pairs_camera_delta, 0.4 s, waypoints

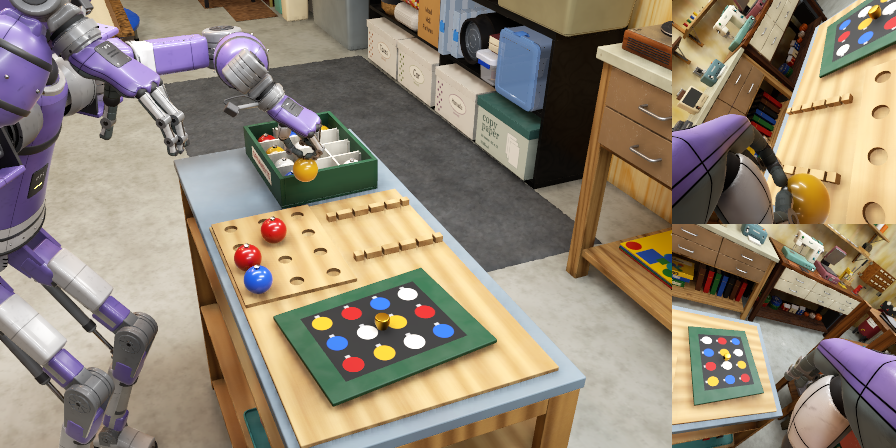R -268 -122 992, 2 85 53, 96 13 -26, 96, tips 15 -12 123, 21 106 124, 4 106 125, -13 107 122. L -63 -138 1507, 15 71 68, -91 -16 38, 0, tips 18 -35 106, 19 -56 108, 7 -45 63, -10 -43 56. Base. Camera 825, -2 -85 -53

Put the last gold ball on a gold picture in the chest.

R: position x=+0 y=+0 z=+0 | L: position x=+7 y=-84 z=+142 rotation rx=+0.1 ry=-0.2 rz=+0.1 grip=-1 thumb thumb_x=+1 thumb_y=-6 thumb_z=-3 index index_x=+0 index_y=+5 index_z=-3 middle middle_x=+0 middle_y=+0 middle_z=+0 ring ring_x=+0 ring_y=+0 ring_z=+0
